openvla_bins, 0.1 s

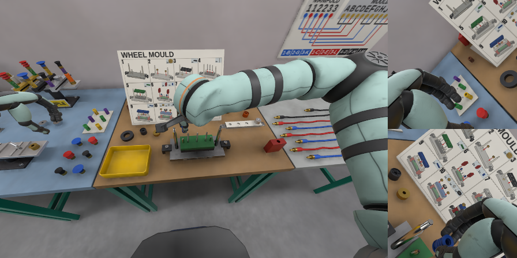R -32 -7 424, -2 64 77, -27 -74 62, 11, tips 13 27 104, 20 51 105, 5 50 105. L -368 -14 330, -2 65 76, 10 76 -64, 30, tips 13 -18 105, 20 -60 105, 6 -61 106. Base. Head -6 39. Camera 1305, 2 -64 -76

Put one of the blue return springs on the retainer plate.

127 135 135 128 128 128 0 128 128 128 128 128 128 128 128 128 128 128 128 128 128 128 94 128 128 128 128 128 128 128 128 128 128 128 128 128 128
